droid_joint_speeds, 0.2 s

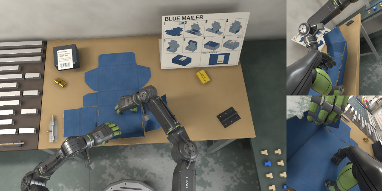R joints 76 7 -72 48 101 -75 -64, 558 30 17, 1 0 -100, -16 99 0, 49, tips 15 13 124, 24 78 124, 6 76 124, -10 41 61, -21 40 55. L joints 29 38 -27 131 56 -71 3, 412 81 73, 20 -25 -95, -58 75 -31, 57, tips 15 -11 124, 21 -83 125, 4 -83 126, -12 -83 122, -28 -85 109. Torso joints 298. Base. Camera 176 -85 1290, 35 3 -94, 8 -100 0

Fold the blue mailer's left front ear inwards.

[0.00, 0.00, 0.00, 0.00, 0.00, 0.00, 0.00, 0.65, 0.000, 0.005, -0.002, 0.000, -0.005, 0.004, 0.000, 0.000, 0.000, 0.000, 0.000, 0.000, 0.000, 0.000, 0.000, 0.27, -0.07, -0.01, -0.36, 0.18, -0.01, -0.18, 0.41, 0.000, 0.000, 0.000, 0.000, 0.000, 0.000, 0.000, 0.000, 0.000, 0.000, 0.000, 0.000, 0.000, 0.000, 0.000, 0.000, 0.000, 0.000, 0.00]
